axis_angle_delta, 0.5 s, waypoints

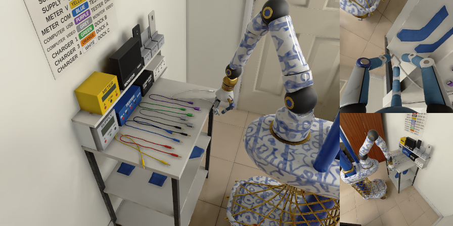R 393 -160 783, 18 6 -98, 97 12 19, 29, tips 0 -22 146, 19 11 146, -19 11 146. Base. Camera 180 912 1749, 31 -67 -67, -92 -38 -4

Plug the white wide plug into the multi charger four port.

position: 0.0 -0.1 -0.2; rotation: -0.50 -0.87 -0.04 1.3; gripper: 2.4; thumb: 0.0 0.3 0.0; index: -0.3 -0.2 0.0; middle: 0.3 -0.1 0.0
